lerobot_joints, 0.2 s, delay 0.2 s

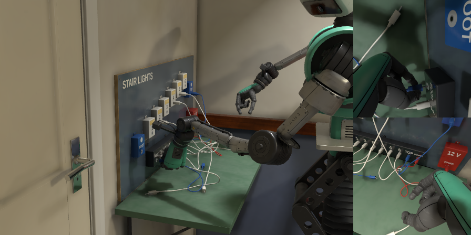R joints 39 108 -68 103 149 -35 -28, 357 -448 999, -8 51 -86, 100 -1 -10, 15, tips 15 26 124, 15 68 126, 6 44 74, -10 40 66, -21 39 60. L joints 33 0 -34 70 17 -67 150, 592 -40 877, 56 -71 -43, 5 -49 87, 2, tips 15 -34 125, 16 -57 127, 7 -45 65, -10 -43 57, -22 -41 52. Torso joints 355. Base. Camera 102 1349 1389, 29 -93 -23, -95 -30 1
{"right_j1.pos": 38.5, "right_j2.pos": 108.1, "right_j3.pos": -68.0, "right_j4.pos": 103.0, "right_j5.pos": 149.2, "right_j6.pos": -35.2, "right_j7.pos": -28.5, "right_grip.pos": 16, "right_thumb_x.pos": 15.1, "right_thumb_y.pos": 25.8, "right_thumb_z.pos": 124.2, "right_index_x.pos": 15.0, "right_index_y.pos": 67.5, "right_index_z.pos": 125.7, "right_middle_x.pos": 6.2, "right_middle_y.pos": 44.1, "right_middle_z.pos": 73.7, "right_ring_x.pos": -9.7, "right_ring_y.pos": 40.0, "right_ring_z.pos": 66.4, "right_little_x.pos": -21.4, "right_little_y.pos": 38.8, "right_little_z.pos": 59.7, "left_j1.pos": 32.9, "left_j2.pos": -0.2, "left_j3.pos": -33.5, "left_j4.pos": 69.8, "left_j5.pos": 17.0, "left_j6.pos": -66.7, "left_j7.pos": 149.7, "left_grip.pos": 2, "left_thumb_x.pos": 15.0, "left_thumb_y.pos": -34.2, "left_thumb_z.pos": 124.9, "left_index_x.pos": 16.4, "left_index_y.pos": -57.0, "left_index_z.pos": 126.6, "left_middle_x.pos": 6.6, "left_middle_y.pos": -44.9, "left_middle_z.pos": 65.0, "left_ring_x.pos": -10.0, "left_ring_y.pos": -42.9, "left_ring_z.pos": 57.1, "left_little_x.pos": -21.9, "left_little_y.pos": -41.5, "left_little_z.pos": 52.0, "t1.pos": 355.1, "forward.pos": 0.0, "left.pos": 0.0, "turn_left.pos": 0.0}

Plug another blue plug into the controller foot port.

{"right_j1.pos": 38.5, "right_j2.pos": 108.0, "right_j3.pos": -67.9, "right_j4.pos": 102.9, "right_j5.pos": 149.2, "right_j6.pos": -35.2, "right_j7.pos": -28.5, "right_grip.pos": 16, "right_thumb_x.pos": 14.9, "right_thumb_y.pos": 25.7, "right_thumb_z.pos": 124.2, "right_index_x.pos": 14.8, "right_index_y.pos": 67.6, "right_index_z.pos": 125.3, "right_middle_x.pos": 6.0, "right_middle_y.pos": 44.3, "right_middle_z.pos": 73.6, "right_ring_x.pos": -9.8, "right_ring_y.pos": 40.0, "right_ring_z.pos": 66.4, "right_little_x.pos": -21.1, "right_little_y.pos": 38.9, "right_little_z.pos": 59.5, "left_j1.pos": 33.4, "left_j2.pos": -0.6, "left_j3.pos": -33.3, "left_j4.pos": 68.6, "left_j5.pos": 17.3, "left_j6.pos": -66.2, "left_j7.pos": 149.3, "left_grip.pos": 0, "left_thumb_x.pos": 16.5, "left_thumb_y.pos": -45.3, "left_thumb_z.pos": 121.8, "left_index_x.pos": 17.4, "left_index_y.pos": -45.1, "left_index_z.pos": 122.6, "left_middle_x.pos": 6.6, "left_middle_y.pos": -44.8, "left_middle_z.pos": 65.1, "left_ring_x.pos": -10.0, "left_ring_y.pos": -42.9, "left_ring_z.pos": 57.0, "left_little_x.pos": -20.9, "left_little_y.pos": -40.6, "left_little_z.pos": 52.0, "t1.pos": 355.1, "forward.pos": 0.1, "left.pos": 0.0, "turn_left.pos": 0.0}
